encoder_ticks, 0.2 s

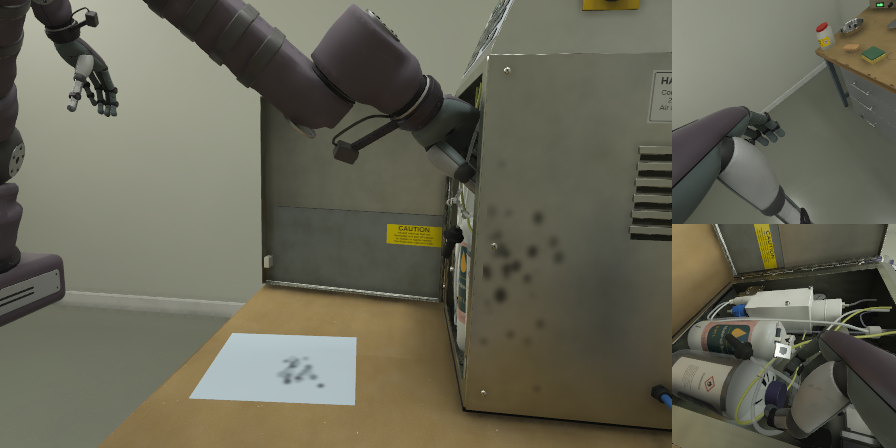R joints -22 -30 -100 106 -105 -7 1, 86 -890 234, -15 -70 -70, 98 -22 1, 15, tips 16 20 140, 16 63 140, 7 38 65, -9 36 58, -23 35 51. L joints -27 18 18 94 129 -63 -121, 482 -79 369, 0 0 -100, -100 0 0, 114, tips 15 24 137, 21 -109 141, 4 -109 141, -13 -110 136, -28 -111 118. Torso joints 520. Camera -512 -779 309, 97 15 -17, 16 -99 2
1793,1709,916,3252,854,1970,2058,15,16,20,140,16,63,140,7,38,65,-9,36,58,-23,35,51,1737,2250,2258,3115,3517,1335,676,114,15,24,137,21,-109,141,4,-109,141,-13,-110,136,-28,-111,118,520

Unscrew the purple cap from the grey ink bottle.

1794,1704,920,3253,852,1976,2051,0,17,40,135,17,43,133,7,37,66,-9,36,58,-23,35,51,1737,2250,2258,3114,3517,1335,675,114,15,24,137,21,-109,141,4,-109,141,-13,-110,136,-28,-111,118,519
